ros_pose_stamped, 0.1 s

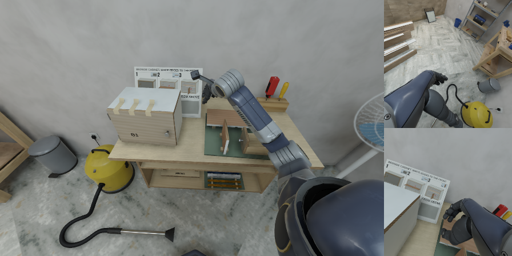R 631 -280 244, 38 17 -91, 82 -52 25, 22, tips 15 28 124, 24 65 126, 6 65 125, -10 40 66, -21 39 60. L 328 435 288, 78 5 -62, 37 -84 39, 96, tips 15 12 123, 21 -106 124, 4 -106 125, -13 -107 122, -28 -104 102. Base. Head -20 43. Camera 111 -28 598, 69 -25 -68, -34 -94 0
right_pose: {position: {x: 0.6313, y: -0.2803, z: 0.2440}, orientation: {x: 0.845, y: 0.490, z: 0.213, w: 0.023}}
right_gripper: {position: 0.0219}
right_thumb: {thumb_x: 0.0150, thumb_y: 0.0283, thumb_z: 0.1243}
right_index: {index_x: 0.0242, index_y: 0.0651, index_z: 0.1258}
right_middle: {middle_x: 0.0064, middle_y: 0.0654, middle_z: 0.1255}
right_ring: {ring_x: -0.0098, ring_y: 0.0400, ring_z: 0.0657}
right_little: {little_x: -0.0215, little_y: 0.0389, little_z: 0.0596}
left_pose: {position: {x: 0.3279, y: 0.4352, z: 0.2878}, orientation: {x: 0.861, y: 0.262, z: 0.424, w: 0.098}}
left_gripper: {position: 0.0960}
left_thumb: {thumb_x: 0.0150, thumb_y: 0.0120, thumb_z: 0.1231}
left_index: {index_x: 0.0211, index_y: -0.1056, index_z: 0.1242}
left_middle: {middle_x: 0.0040, middle_y: -0.1062, middle_z: 0.1253}
left_ring: {ring_x: -0.0126, ring_y: -0.1069, ring_z: 0.1215}
left_little: {little_x: -0.0282, little_y: -0.1044, little_z: 0.1022}
base: {forward: 0.0000, left: 0.0000, turn_left: 0.000}
head: {pan: -0.349, tilt: 0.749}

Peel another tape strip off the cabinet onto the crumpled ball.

right_pose: {position: {x: 0.6437, y: -0.2298, z: 0.2594}, orientation: {x: 0.833, y: 0.507, z: 0.221, w: -0.007}}
right_thumb: {thumb_x: 0.0148, thumb_y: 0.0286, thumb_z: 0.1249}
right_index: {index_x: 0.0242, index_y: 0.0650, index_z: 0.1258}
right_middle: {middle_x: 0.0063, middle_y: 0.0656, middle_z: 0.1256}
right_ring: {ring_x: -0.0098, ring_y: 0.0398, ring_z: 0.0663}
right_little: {little_x: -0.0210, little_y: 0.0389, little_z: 0.0600}
left_pose: {position: {x: 0.3281, y: 0.4352, z: 0.2880}, orientation: {x: 0.861, y: 0.261, z: 0.425, w: 0.098}}
